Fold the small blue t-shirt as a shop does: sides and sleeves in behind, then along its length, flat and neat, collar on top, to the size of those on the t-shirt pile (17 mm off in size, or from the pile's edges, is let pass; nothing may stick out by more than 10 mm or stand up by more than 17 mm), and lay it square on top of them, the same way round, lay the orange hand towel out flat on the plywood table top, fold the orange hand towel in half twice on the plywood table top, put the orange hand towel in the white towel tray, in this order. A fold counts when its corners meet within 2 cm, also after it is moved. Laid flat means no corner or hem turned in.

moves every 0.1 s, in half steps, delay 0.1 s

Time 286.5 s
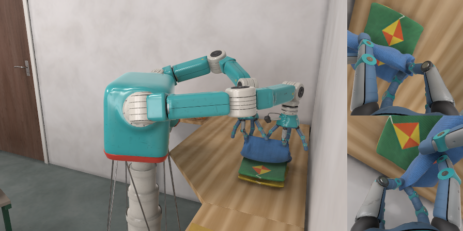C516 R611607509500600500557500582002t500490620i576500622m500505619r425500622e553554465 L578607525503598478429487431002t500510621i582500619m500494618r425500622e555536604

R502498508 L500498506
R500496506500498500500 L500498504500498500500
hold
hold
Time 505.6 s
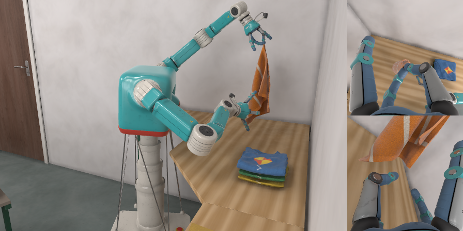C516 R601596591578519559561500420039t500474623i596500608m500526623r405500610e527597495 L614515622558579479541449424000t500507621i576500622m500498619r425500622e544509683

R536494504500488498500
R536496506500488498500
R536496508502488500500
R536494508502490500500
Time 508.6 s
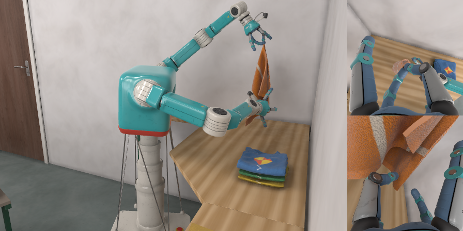C516 R625594604570517570571500429039t500474623i596500608m500526623r405500610e543584509 L614515622558579479541449424000t500507621i576500622m500498619r425500622e545509683

R509496515500502500500
R504496508
hold
hold
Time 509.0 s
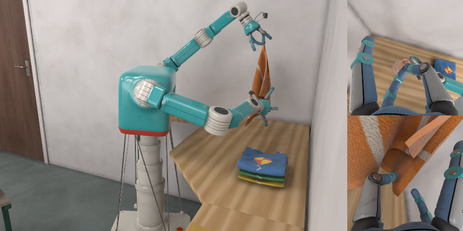C516 R626594606570517569570500429039t500474623i596500608m500526623r405500610e544584512 L614515622558579479541449424000t500507621i576500622m500498619r425500622e544509683

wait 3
R498498498
hold
hold
R498496500
hold
hold
R498496502t500501500m500499500
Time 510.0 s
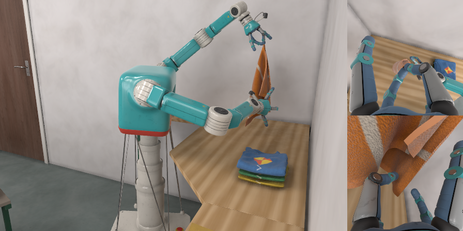C516 R626594605570517569570500429039t500474623i596500608m500526623r405500610e544584512 L614515622558579479541449424000t500507621i576500622m500498619r425500622e545509683

R498496504t500505498i499500501m500492497r499500499
R498498506t500503500i499500500m500496500
R500498506t500505498i499500501m500493497
R500498506t500512495i497500503m500483492r501500501
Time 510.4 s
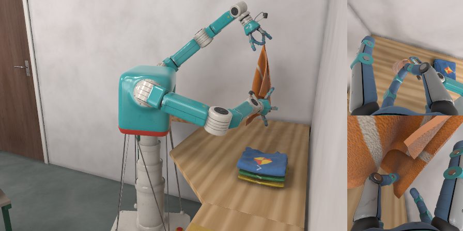C516 R626594606570517569570500429031t500477622i596500609m500522622r405500610e544585512 L614515622558579479541449424000t500507621i576500622m500498619r425500622e545509683

Rt500503501i501500499m500497501r498500498
R498496504t500500502
Rt500499501i501500499m500502502r498500498
Rt500513493i499500500m500482490r501500500
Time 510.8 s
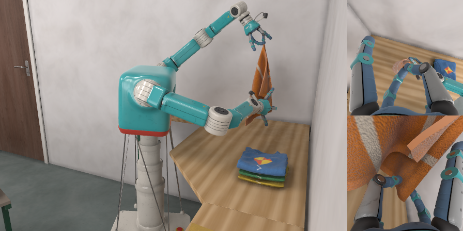C516 R627594607570517569570500429020t500482622i594500610m500515621r406500610e544585513 L614515622558579479541449424000t500507621i576500622m500498619r425500622e545509683

Rt500501500i503500498m500499500r498500498
Rt500507497i501500499m500489495r499500499
Rt500495505i504500496m500508506r496500496
Rt500501500i503500498m500498500r497500497
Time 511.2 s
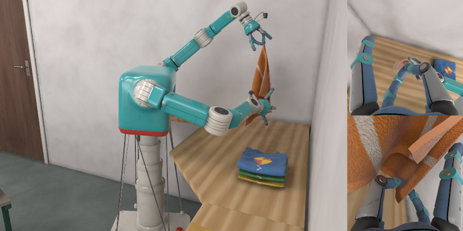C516 R627594607570517569570500429005t500489620i593500612m500507618r408500612e544585513 L614515622558579479541449424000t500507621i576500622m500498619r425500622e545509683

Rt500509496i501500500m500487493r499500499
Rt500520487i497500502m500474480r502500502
Rt500518488i494500505m500476481r504500503
Rt500518487i494500505m500475479r504500503
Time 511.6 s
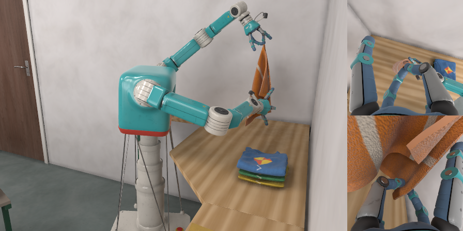C516 R627594607570517569570500429001t500491619i593500612m500505618r409500613e544585513 L614515622558579479541449424000t500507621i576500622m500498619r425500622e545509683

Ri496500503m500474478r504500503
Rt500518487r504500503
hold
Rr502500501
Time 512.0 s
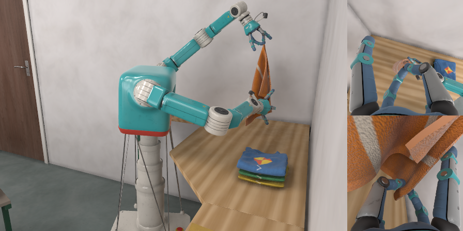C516 R627594607570517569570500429000t500492619i586500617m500505619r413500616e544585513 L614515622558579479541449424000t500507621i576500622m500498619r425500622e545509683

Ri499500501
hold
hold
hold
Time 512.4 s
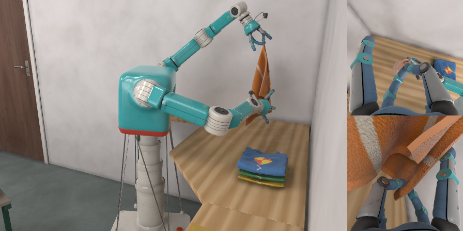C516 R627594607570517569570500429000t500492619i585500618m500505619r419500620e544585513 L614515622558579479541449424000t500507621i576500622m500498619r425500622e545509683

hold
hold
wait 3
R494494494496502500500 L494496506504506500500
R493490488490504501500 L491496510508510502500
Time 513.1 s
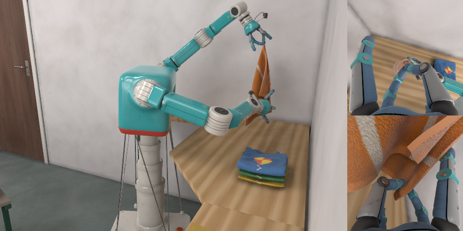C516 R627594607570517569570500428000t500492619i585500618m500505619r419500620e544585513 L614515622558579479541450424000t500507621i576500622m500498619r425500622e544509683

R487482483486506503500 L487496515512516503500
R483480479484506505500 L483498519514522501500
R483478477482504507500 L481498523514524501500
R481478477482504507500 L481498525516524503500
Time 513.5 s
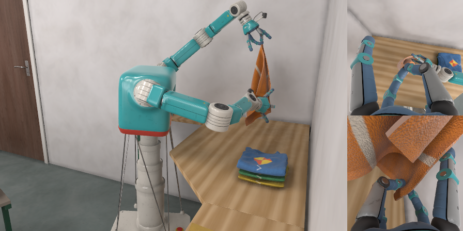C516 R624592603572525564567495426000t500492619i585500618m500505619r419500620e544579510 L612515625555581479532456416000t500507621i576500622m500498619r425500622e544509686

R479478477482504507500e499438482 L481498523516524503500
R477480479480504507500 L481500523514524503500
R477476481480502507500 L479500525514524503500
R475476483481500509500 L479500525514524503500
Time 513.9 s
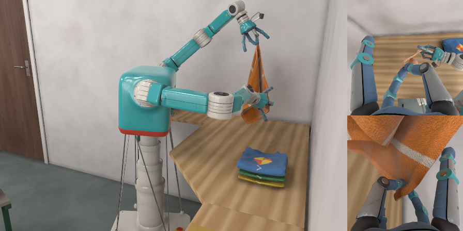C516 R621588598573538558566488425000t500492619i585500618m500506619r419500620e544566506 L608515630550584479517467407000t500507621i576500622m500498619r425500622e544509690

R473478482481500509500 L477500523512524503500
R473478484482502507500 L477502525510524503500
R471478488481502509500 L478502527510522501500
R471476488481500509500 L476502527510524501500
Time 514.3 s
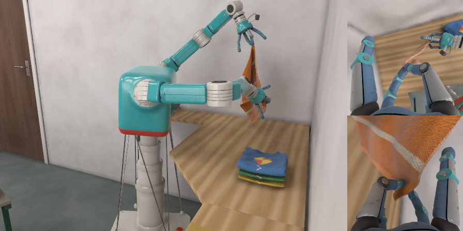C516 R615584594570549551566481427000t500492619i585500618m500506619r419500620e542555504 L604516635544587478500476403000t500507621i576500622m500498619r425500622e543510695

R469476488481500509500 L475502525508524502500
R467476490481500511500e492454504 L474504527508524502500
R464476492481498511500e490452503 L472508528508524502500
R462474492481496511500 L470510528506524502500
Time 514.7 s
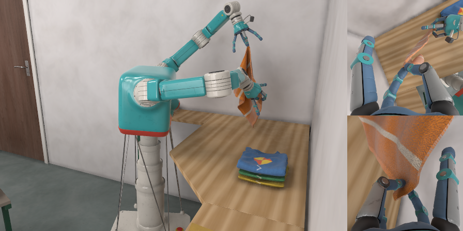C516 R608580591566562542568475431000t500492619i585500618m500506619r419500620e540543504 L598518642538589476481483403000t500507621i576500622m500498619r425500622e542512704

R458474492481494513500 L470514528506524504500
R456474494481492515500 L470518530508524504500
R456476496481492515500 L468520530506524502500
R456474496481492515500 L466522530506524502500
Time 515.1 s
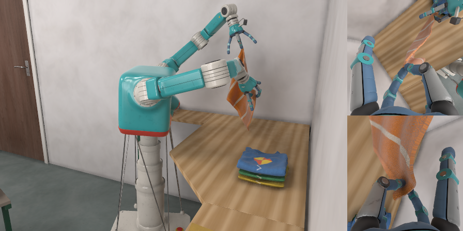C516 R599575590557574536574473438000t500492619i585500618m500505619r419500620e538535505 L592522648532591475464487408000t500507621i576500622m500498619r425500622e541515712

R456474496483492513500 L466522530506524502500
R456476494483492513500 L468524528506524504500
R458476494483490515500 L468524526504524502500m500524478
R458476498485490515500 L468524528504522502500
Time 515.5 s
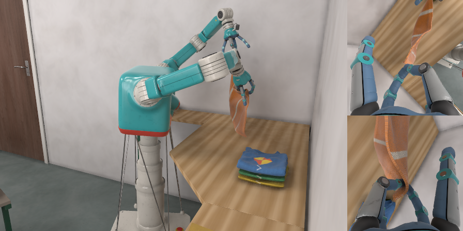C516 R589571588547583528580473446000t500492619i585500618m500505619r419500620e536530506 L585528654525593473448490415000t500506621i576500622m500500618r425500622e538519721

R460478498487492513500 L468524526504522502500t500500503i521500486m500496506r479500487
R462480498487494513500e493476510 L469522524504522502500t500500502
R464480500487494511500 L473524522504520502500t500498501m500497504
R464480502489494511500 L473522522504520502500t500495498m500502499
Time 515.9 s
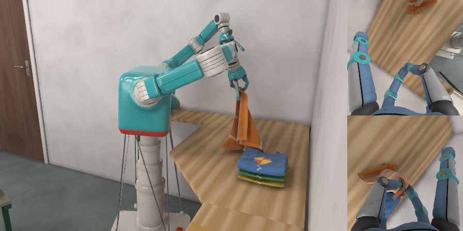C516 R581567587537590522585476454000t500492619i585500618m500505619r419500620e535525508 L579534660520594472435491425000t500508624i592500612m500497623r408500612e536523728

R466484502491494512500 L475522521504518500500t500490495i499500501m500511493r499500499
R478488501494496508500 L483512513502512500500t500484490i495500504m500520486r504500503
R492494502 Lt500492495m500510494r506500505
Lt500497498i495500504m500503498r505500504
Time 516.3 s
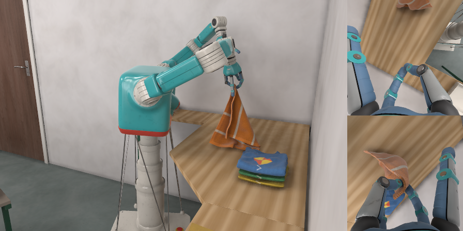C516 R575565587531593518588479458000t500492619i585500618m500505619r419500620e535523510 L575538663516595472427492432000t500506623i594500610m500497622r406500610e534525731

R498498500 Lt500498498i495500504r505500504
R498496500 Li494500504m500502498
Li496500503m500503498r502500501
R498496500 Lr500500499
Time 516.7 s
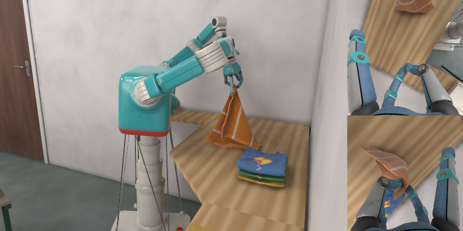C516 R575565587530594518588479458000t500492619i585500618m500505619r419500620e535523510 L575538663516595472427492432000t500507623i587500616m500496622r412500615e534525731

Lr499500499
Lr501500501
Li501500499
Lr502500501
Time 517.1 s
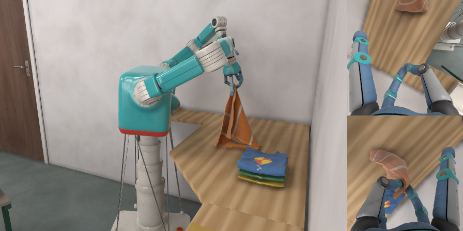C516 R575565587530594518588479458000t500492619i585500618m500505619r419500620e535523510 L575538663516595472427492432000t500507623i586500617m500496622r412500615e534525731

Lr501500500
hold
hold
hold
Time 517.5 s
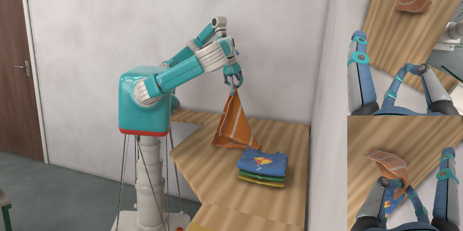C516 R575565587530594518588479458000t500492619i585500618m500505619r419500620e535523510 L575538663516595472427492432000t500507623i587500616m500496622r414500616e534525731

Lt500498498i499500500
Lm500503498
hold
Lm500502499
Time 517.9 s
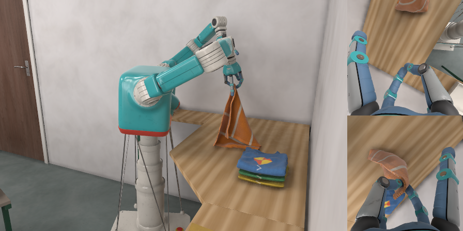C516 R575565587530594518588479458000t500492619i585500618m500505619r419500620e535523510 L575538663516595472427492432000t500507622i586500616m500497622r414500616e534525731

Lt500497499
hold
hold
hold
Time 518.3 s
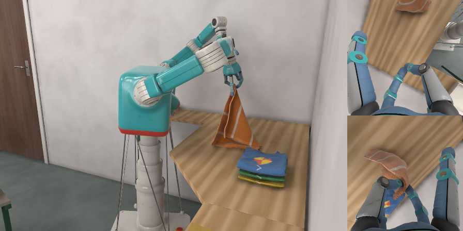C516 R575565587530594518588479458000t500492619i585500618m500505619r419500620e535523510 L575538663516595472427492432000t500507623i586500616m500496622r414500616e534525731

hold
hold
hold
hold
